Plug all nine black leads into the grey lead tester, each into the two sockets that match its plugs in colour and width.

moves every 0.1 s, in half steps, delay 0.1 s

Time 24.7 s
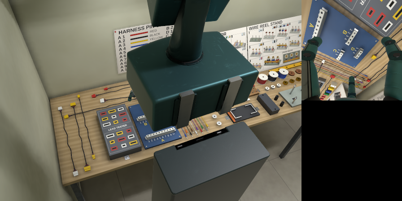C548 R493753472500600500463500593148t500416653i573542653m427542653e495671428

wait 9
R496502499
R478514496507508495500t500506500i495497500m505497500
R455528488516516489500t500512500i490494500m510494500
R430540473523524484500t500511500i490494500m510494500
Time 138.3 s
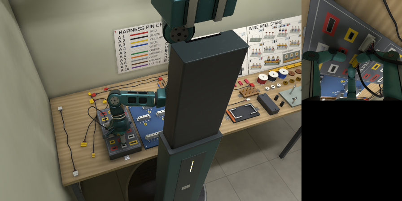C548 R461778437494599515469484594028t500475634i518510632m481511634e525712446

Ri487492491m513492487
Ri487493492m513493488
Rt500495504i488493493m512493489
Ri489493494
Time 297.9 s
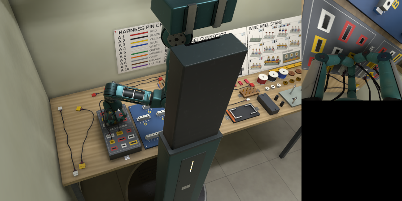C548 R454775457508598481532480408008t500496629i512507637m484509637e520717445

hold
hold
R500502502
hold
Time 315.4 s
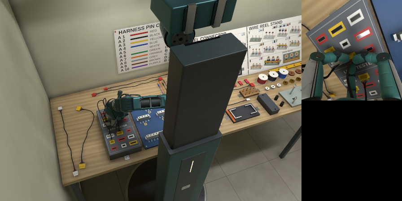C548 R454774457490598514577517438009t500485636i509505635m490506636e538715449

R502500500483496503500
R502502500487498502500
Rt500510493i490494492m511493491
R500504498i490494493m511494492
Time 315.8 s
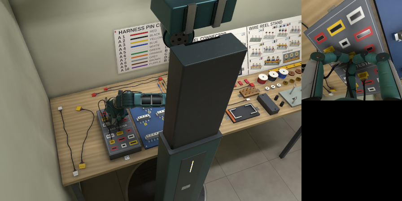C548 R454774457489599506578512438008t500485637i509505635m490506636e540715447

Rt500510494
R500504500
R502504498t500511493i489494492m512493491
R500504500t500512492i489494491m514492489
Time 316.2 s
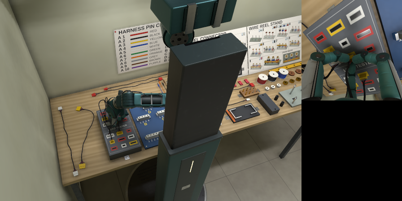C548 R454774457489599506578512438008t500485637i508505635m489506636e540714447

R500504502i490494492
R500504502t500510493i493496495m512493491
R500504502500500500500
R500504502t500509494i495497497m511494492
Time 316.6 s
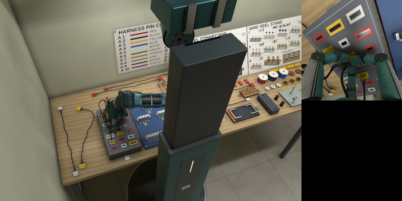C548 R454775457489599506578512438005t500486637i505503633m489506637e540715447

Ri496498498m510494493
hold
Rt500508495m509495494
Ri497498499
hold
R502506502500500502500i498499499
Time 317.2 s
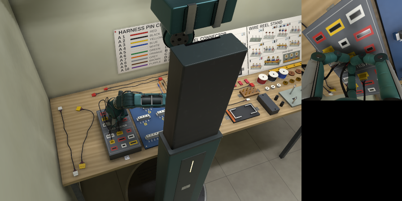C548 R454775457489599505578512438005t500486637i505503633m489506637e540714447

R502506502497500508500t500507495m508495494
R504506503493500515500
R506506503492500521500m508495495
R506506503491502525500
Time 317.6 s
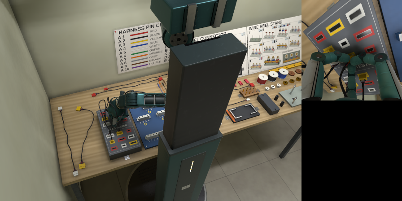C548 R454775457481598502576516438005t500486637i505503632m489506637e543714446

R506506503489502524500
R506508503489500524500t500508495i497499499m509495494
R506508503492500523500
R506508503492500521500
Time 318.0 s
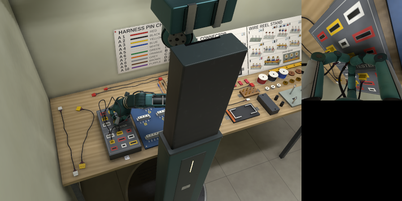C548 R455775457463593495572526436005t500486637i504503632m489506637e552711443

R506506501493500515500
R506506501496502509500
R504506501499502506500t500507495i499499500m508495494
R502506502500500502500t500507496
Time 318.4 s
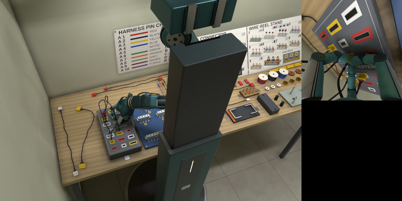C548 R455776457453588492569531434004t500486637i504502632m489506637e555709439

Rt500506496i500500501m508496495
hold
Ri501501501m507496495
R500504502501500494500
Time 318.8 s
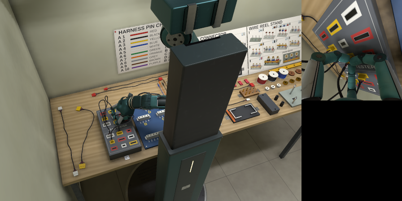C548 R455776457452588492569531434004t500486637i504502632m489506637e556709438

R502504502504500487500t500505497m506496496
R500504502508500479500
R500504502509500475500t500506497
R498504502509500473500
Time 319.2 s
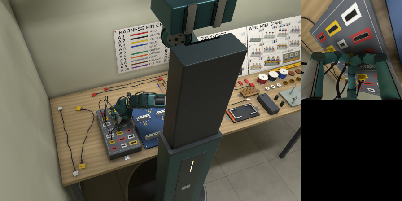C548 R456776457462593495572526435005t500486637i505503633m489506637e554710441

R498504502509500473500
R500506500508500479500
R500506500505500485500
R500508500504500491500
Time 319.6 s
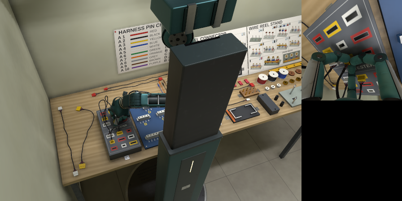C548 R455776457477597500575518436005t500487637i505503633m489507637e547712445

R500510500
R502510500
R502510498t500504498i500500501
hold
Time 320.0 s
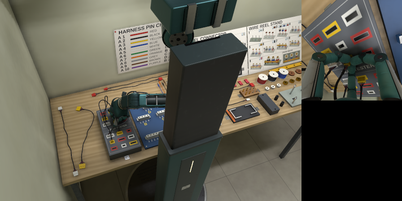C548 R455777457480598501576517437003t500488636i505503633m490506636e545713446

Rt500504498i499500500
Rm506496497
hold
R500500500500500500500
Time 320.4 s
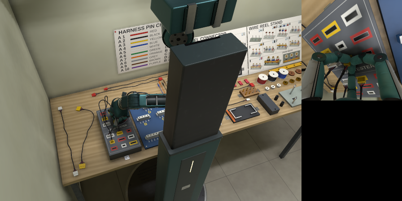C548 R455777457480598502576517437003t500488636i505503634m490506636e545713446

hold
hold
hold
R500500500
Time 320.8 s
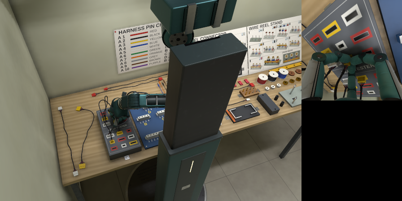C548 R455777457480598501576517437003t500488636i505503634m490506637e546713446

hold
hold
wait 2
Rt500504498i501500500m505497497
Rt500499499i505503501m500500498
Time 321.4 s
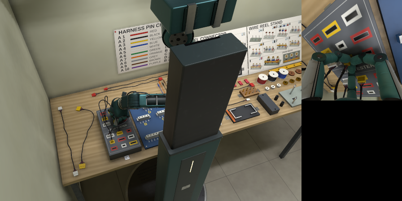C548 R455777457480598501576517437003t500488637i505503634m490506637e546713446

Rt500493500i511506502m494503499
Rt500491501i512507503m492505500
Rt500492501i509505502
Rt500497500
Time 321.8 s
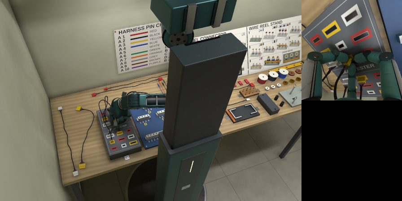C548 R455777457480598501576517437021t500480637i515509636m484509636e546713446

hold
Ri502501501
Ri502501501
Ri502501501
Ri502501501
Ri502501501
Ri503501501
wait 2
R500500500
R498498500498502498500
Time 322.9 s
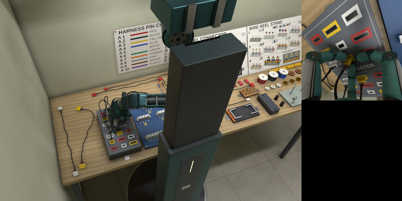C548 R455777457480598502576517437027t500478637i519511636m482511637e545713446

R496492499494512491500i502501502
R494486501488522486500i500500501
R492484501483530481500i499499500
R492488501482534476500i498499499
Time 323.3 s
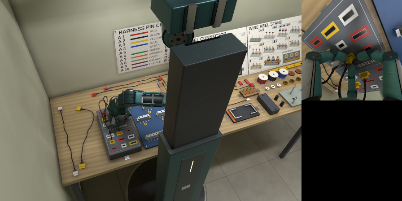C548 R455775457487599497569507428028t500478637i520512638m482511637e541714446

R491490502482534476500
R493492503482532476500
R494494501484530479500
R494494501485528481500
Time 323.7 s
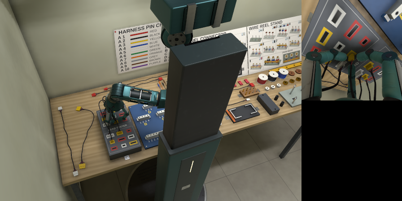C548 R454773457502599484548485413027t500478637i519511637m482511637e528717445

R495496503489522484500
R498498502492516488500
R500498500495508493500
hold
